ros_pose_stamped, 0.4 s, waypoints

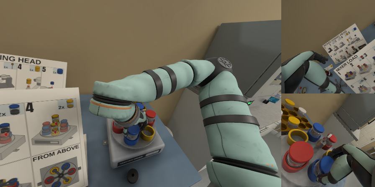R 406 -218 129, 6 1 -100, -1 -100 -1, 41, tips 12 9 105, 18 63 105, 3 62 105. L 457 266 455, 0 0 -100, -100 0 0, 81, tips 13 10 103, 18 -89 104, 3 -90 105. Base. Head -38 15. Camera 239 -57 415, 64 -59 -49, -58 -79 19
right_pose: {position: {x: 0.4064, y: -0.2177, z: 0.1294}, orientation: {x: -1.000, y: 0.005, z: -0.029, w: 0.005}}
right_gripper: {position: 0.0411}
right_thumb: {thumb_x: 0.0118, thumb_y: 0.0087, thumb_z: 0.1046}
right_index: {index_x: 0.0177, index_y: 0.0628, index_z: 0.1055}
right_middle: {middle_x: 0.0032, middle_y: 0.0621, middle_z: 0.1051}
left_pose: {position: {x: 0.4572, y: 0.2664, z: 0.4546}, orientation: {x: 0.707, y: -0.707, z: 0.000, w: 0.001}}
left_gripper: {position: 0.0806}
left_thumb: {thumb_x: 0.0127, thumb_y: 0.0103, thumb_z: 0.1033}
left_index: {index_x: 0.0178, index_y: -0.0890, index_z: 0.1043}
left_middle: {middle_x: 0.0035, middle_y: -0.0895, middle_z: 0.1053}
base: {forward: 0.0000, left: 0.0000, turn_left: 0.000}
head: {pan: -0.662, tilt: 0.262}

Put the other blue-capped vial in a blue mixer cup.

right_pose: {position: {x: 0.4136, y: -0.2196, z: 0.1765}, orientation: {x: -1.000, y: 0.005, z: -0.029, w: 0.005}}
right_gripper: {position: 0.0558}
right_thumb: {thumb_x: 0.0118, thumb_y: 0.0015, thumb_z: 0.1046}
right_index: {index_x: 0.0177, index_y: 0.0736, index_z: 0.1055}
right_middle: {middle_x: 0.0031, middle_y: 0.0738, middle_z: 0.1051}
left_pose: {position: {x: 0.4568, y: 0.2661, z: 0.4548}, orientation: {x: 0.707, y: -0.707, z: 0.000, w: 0.001}}
base: {forward: 0.0003, left: 0.0005, turn_left: 0.000}
